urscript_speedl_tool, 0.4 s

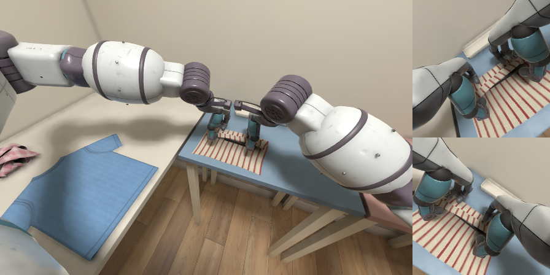R 159 414 407, -12 99 -10, 24 13 96, 27, tips 24 25 133, 25 92 135, 9 54 93. L 49 417 453, 1 99 -15, -51 -12 -85, 28, tips 24 -25 133, 25 -92 135, 8 -54 93. Base. Camera 442, 0 69 72, 100 0 0

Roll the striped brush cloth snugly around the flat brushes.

speedl(in_tool([0.008, -0.070, 0.015, 0.00, 0.00, 0.00]), a=5) # right
rq_move(196) # right
set_thumb([0.000, 0.000, 0.000]) # right
set_index([0.000, 0.000, 0.000]) # right
set_middle([0.000, 0.000, 0.000]) # right
speedl(in_tool([0.008, 0.070, 0.015, -0.01, 0.00, 0.00]), a=5) # left
rq_move(195) # left
set_thumb([0.000, 0.000, 0.000]) # left
set_index([0.000, 0.000, 0.000]) # left
set_middle([0.000, 0.000, 0.000]) # left
set_base([0.000, 0.000, 0.000])
